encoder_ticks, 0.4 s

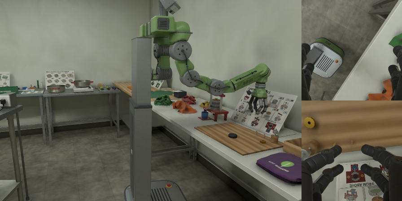R joints 5 22 36 56 115 154 16, 597 -243 170, 0 1 -100, -7 100 1, 30, tips 18 -23 146, 18 23 147, -18 23 147, -18 -23 147. L joints 100 -11 81 47 111 158 -133, 5 618 201, 0 0 -100, 81 59 0, 126, tips 18 74 147, 18 -74 147, -18 -74 147, -18 74 147. Torso joints 753. Base. Camera -349 -1427 530, 20 96 -22, 98 -21 1
2109,2300,2462,2689,3362,3797,2225,30,18,-23,146,18,23,147,-18,23,147,-18,-23,147,3190,1921,2965,2584,3310,3850,534,126,18,74,147,18,-74,147,-18,-74,147,-18,74,147,753,0,0,2048

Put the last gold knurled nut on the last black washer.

2239,2242,2454,2691,3475,3651,1903,30,18,-23,147,18,23,147,-18,23,147,-18,-23,147,3189,1921,2964,2585,3310,3850,534,126,18,74,147,18,-74,147,-18,-74,147,-18,74,147,753,0,0,2048
